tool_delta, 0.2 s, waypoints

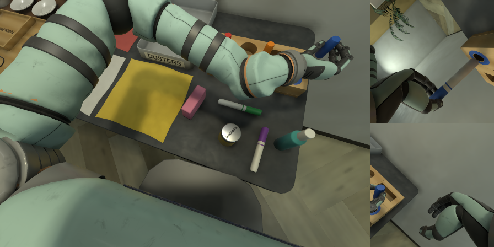R 407 211 218, -5 100 2, 35 0 94, 30, tips 12 18 105, 17 61 105, 3 61 105. L 288 274 258, 58 7 81, -81 -3 58, 14, tips 12 -25 105, 17 -51 106, 3 -52 105. Base. Head 17 57. Camera 439, -7 94 33, 100 7 0

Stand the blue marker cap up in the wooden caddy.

R500499500500500500499t500500500i501500500m500499500 L521499502500500500487t501486496i500511496m500504498 B500501500
